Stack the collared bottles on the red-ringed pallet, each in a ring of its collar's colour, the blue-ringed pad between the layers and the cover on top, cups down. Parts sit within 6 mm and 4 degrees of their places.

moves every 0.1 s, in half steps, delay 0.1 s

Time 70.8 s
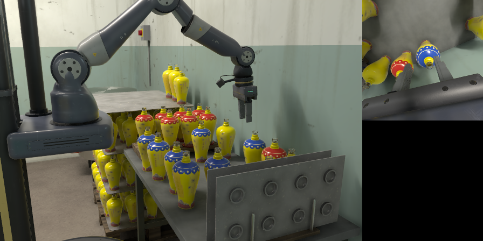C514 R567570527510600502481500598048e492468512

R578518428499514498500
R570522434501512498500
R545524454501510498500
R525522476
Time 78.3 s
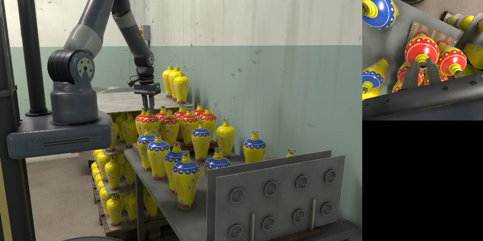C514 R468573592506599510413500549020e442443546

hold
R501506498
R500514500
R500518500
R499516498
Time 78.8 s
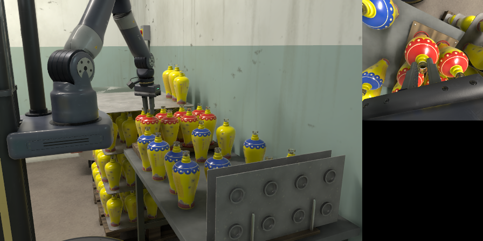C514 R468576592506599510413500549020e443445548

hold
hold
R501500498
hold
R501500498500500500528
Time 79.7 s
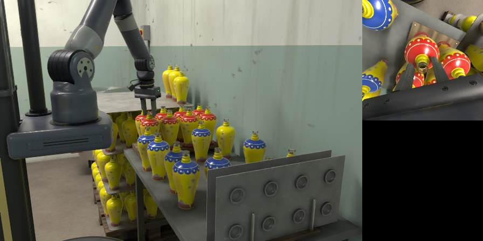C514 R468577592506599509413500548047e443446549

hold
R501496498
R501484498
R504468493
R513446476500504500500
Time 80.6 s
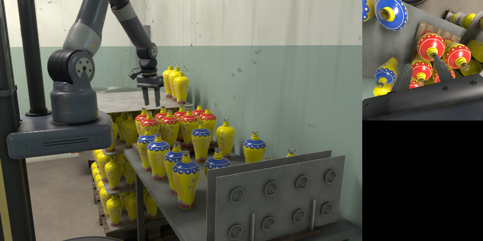C514 R475563581506599510417500556048e441436532

R560490407501522498500
R562498407501520498500
R563502405501520498500
R560504407501520498500
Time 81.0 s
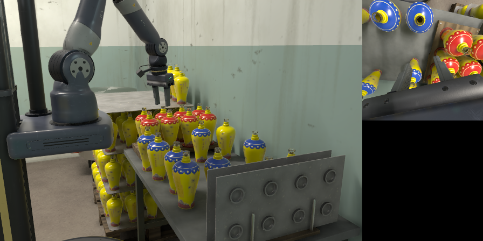C514 R488561561509599510427500568048e445434522

R560504407501518498500
R562502407501516498500
R562502407501514496500
R563504405501512496500
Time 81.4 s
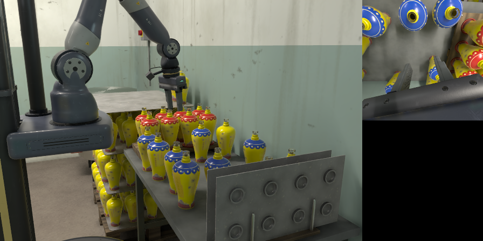C514 R501561540511599510437499578048e450434513

R562504409501508496500
R562502407501508496500
R562502407501508496500
R562502407499506496500
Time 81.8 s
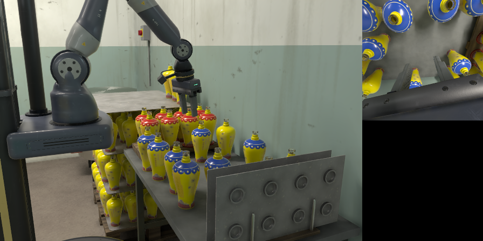C514 R514562520514598510442499582048e457436505

R562504407499506496500
R560502408501506498500
R560502408501506498500
R562502407501506498500
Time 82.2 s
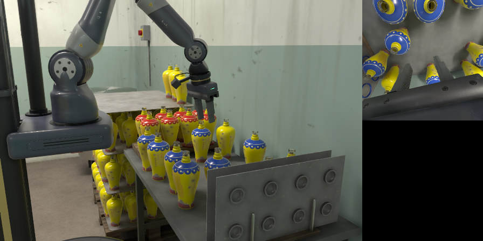C514 R527562499516598510446500584048e465440495

R562504407501508498500
R562502407501508496500
R560502408499508496500
R560502407499510498500
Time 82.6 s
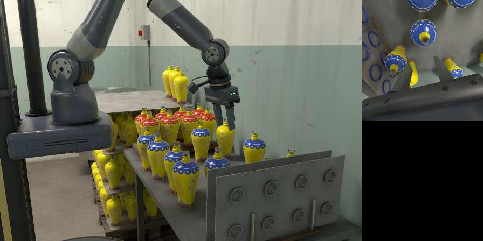C514 R541563478518598510451500587048e472447485

R560502408500510500500
R560504407500510500500
R560506408501510498500
R557512412499510498500
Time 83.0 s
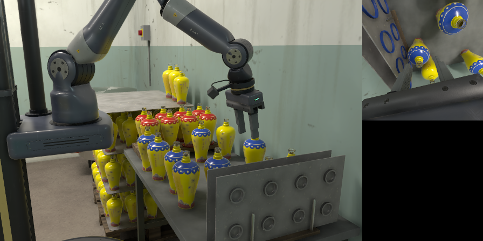C514 R554564458519598509457500591048e480457475

R550518420499510498500
R535520445498508499500
R518520472
R507512489501502498500
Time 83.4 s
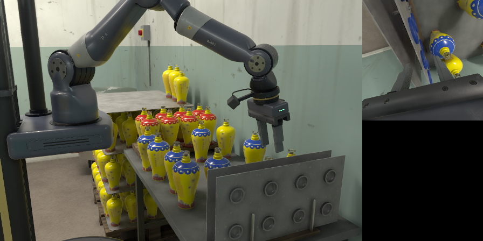C514 R563568443520598507463500593048e486468468

R501502498501502498500
hold
hold
hold
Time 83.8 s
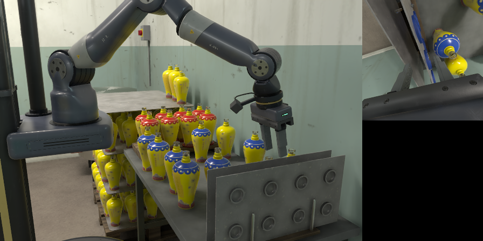C514 R564569442521598507464500593048e486468468

hold
R497498503
hold
hold
hold
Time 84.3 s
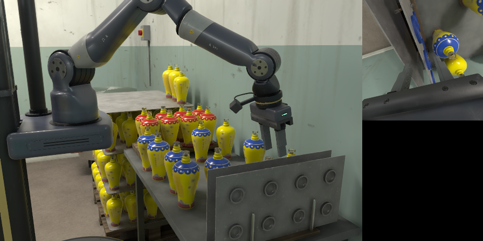C514 R564569442521598507464500593048e486468468

R498520501500500500483
R498544499
R498556499498498499500
R498556499
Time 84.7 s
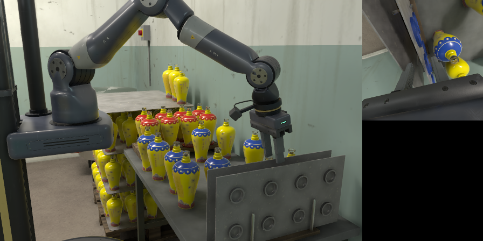C514 R564577442520598507464501593031e488472467

R498544501500500500500
R500526500
R500510500
hold
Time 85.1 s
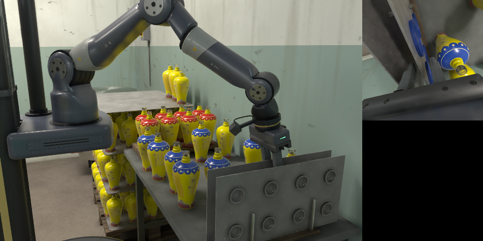C514 R564584442520598507464501593031e490476466

hold
R498498501500500500469
hold
hold
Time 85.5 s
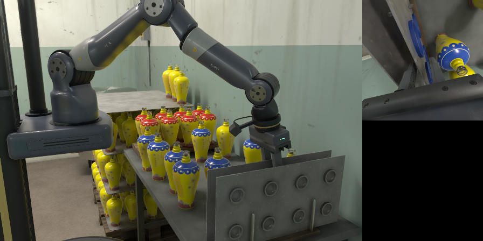C514 R564584443520598507464501593021e490476466

R498498499
hold
hold
R498496499
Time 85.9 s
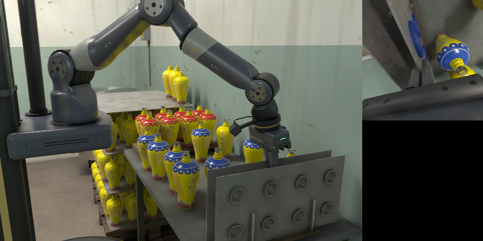C514 R564584442520598507464501593003e490476466

R498484499
R498466499
R499436502
R499408502
R498392501
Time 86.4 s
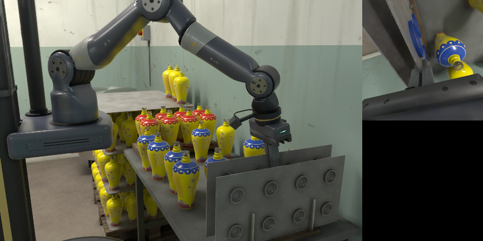C514 R564575443520598507463501593003e487469468

R498390501
R498390501
R496388507502500501500
R490392522506500502500
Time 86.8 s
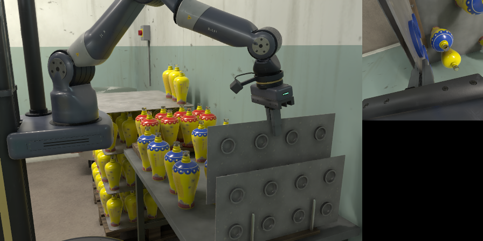C514 R563551443520598507464500593003e480459471

R482402543512500503500
R474426567514500504500
R463452590517500507500
R458482601519498507500
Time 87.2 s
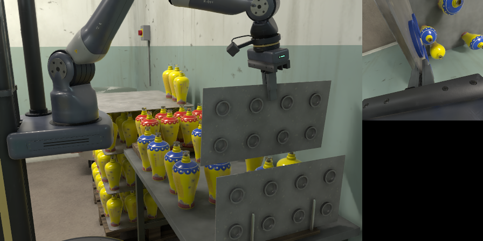C514 R559533454517597516464492593003e473450477

R455502604523500508500
R455512606526500511500
R455516604530500512500
R457516604534500513500
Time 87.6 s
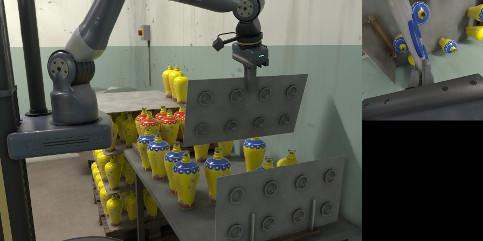C514 R550534477511594533465473590003e469445483

R458514603536500514500
R460514595536498514500
R461514591535498516500
R464512586535500516500
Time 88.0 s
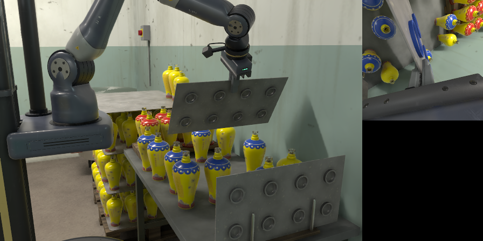C514 R542537499502583556468447579003e470446486

R465510584536500514500
R465508584536500514500
R465508584536500514500
R465508582536500514500
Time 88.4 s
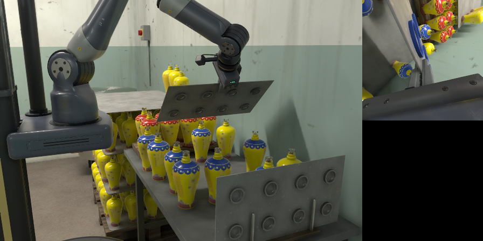C514 R534539518494565576475426562003e474448488

R465508582535500516500
R462510587535500516500
R461510591536500514500
R459512597536500514500
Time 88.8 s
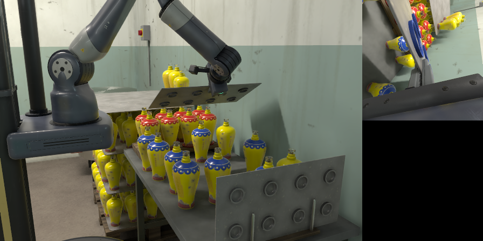C514 R527541537488542590484410540003e480453492

R459512599534500513500
R459512599528500512500
R458514601526498511500
R456516600523498508500
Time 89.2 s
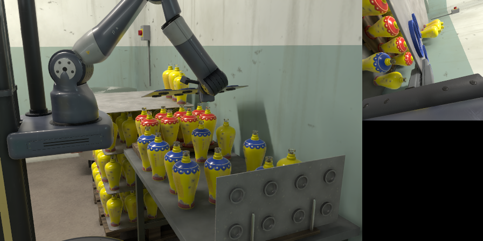C514 R519544559486519597492402518003e487460503

R459518597519500507500
R459522597517500507500
R460528595515500506500
R460536593509500505500
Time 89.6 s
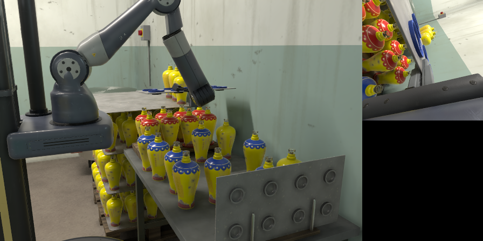C514 R511549581485505599497400505003e490468519

R462546587506500502500
R468558574
R474566557
R485558533
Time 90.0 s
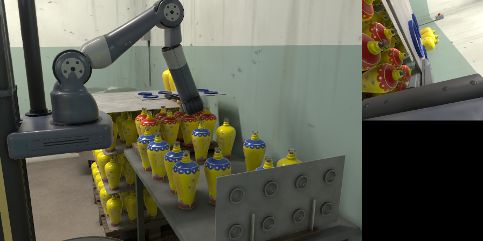C514 R503560599485501599499400501003e491479533

R492540512
R498518501
hold
hold
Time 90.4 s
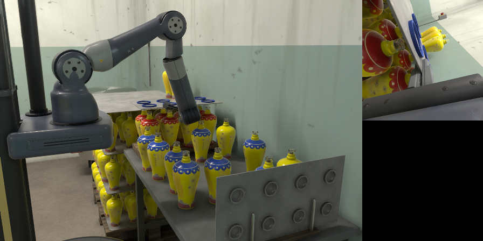C514 R502568602485502599499400501003e493484536

hold
R499496498502500501500
R499498498
R499502496
R499508496
R499512498
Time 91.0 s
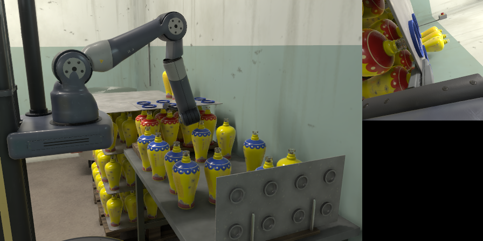C514 R502569602485501599499400501003e493485536

R499514498
R499512498
R499508498
R499504498502500501500
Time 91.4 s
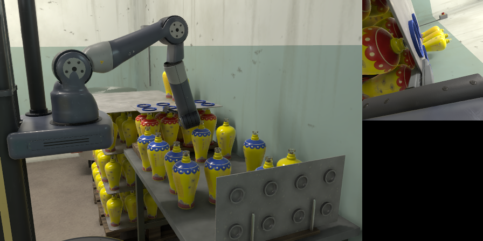C514 R502572602485501599499400501003e494488536

hold
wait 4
R499496498
R499496496
hold
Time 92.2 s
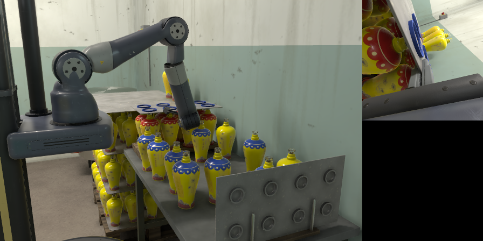C514 R502572601485501599499400501003e494489536

hold
hold
R498498499500500500540
R498498499500500500540
R499498498502500501540
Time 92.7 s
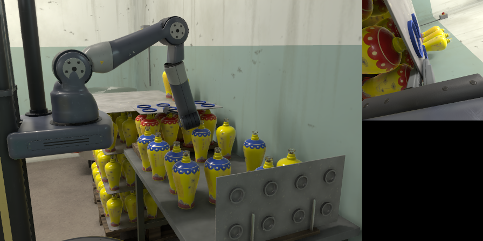C514 R502572602485501599499400501015e494488536

R499498498502500501533
hold
hold
hold
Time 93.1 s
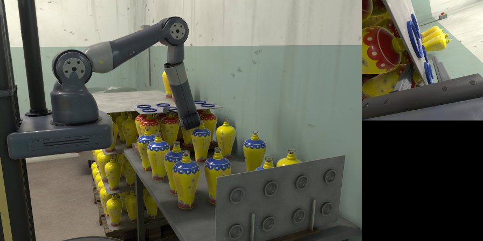C514 R502572601485501599499400500048e494489536

hold
R500498492
R502494478
R507490452
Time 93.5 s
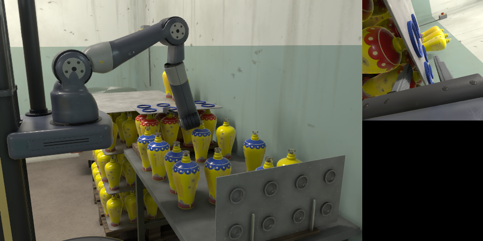C514 R502572599485501599499400501048e495488534

R512484425
R512472425495498497500
R508462446484498490500
R505466474476498483500
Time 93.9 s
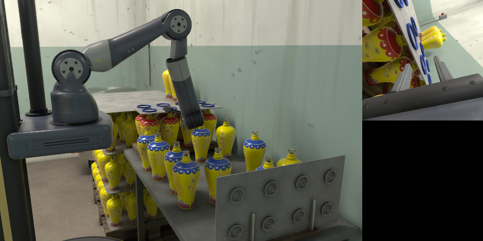C514 R505566585484507599496400506048e496480523

R505476489472498480500
R509488496470498480500
R515498500468498479500
R517506498468498479500
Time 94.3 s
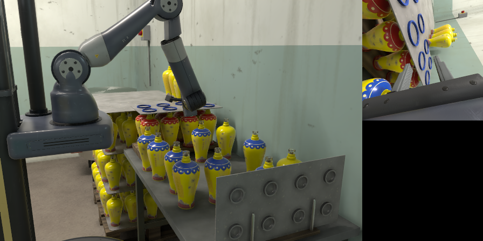C514 R507564584486531594481406528048e488466521

R516508496468498479500
R513510497468498479500
R513510497468498479500
R514510495468498479500
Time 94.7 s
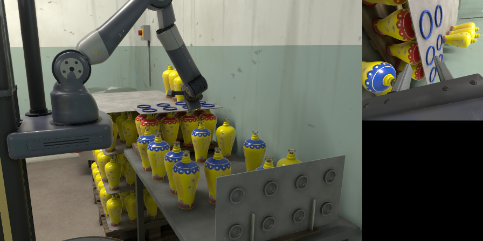C514 R511566583491554583466420549048e481458522

R514510493468498479500
R514510493468498479500
R514510495468498479500
R514510495468498479500
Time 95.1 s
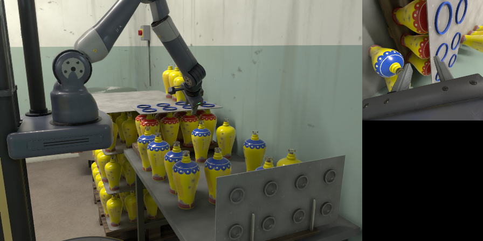C514 R514568582500573568454440565048e474452525

R514510493468498479500
R515510492468498479500
R517510492468498479500
R519512493468498479500
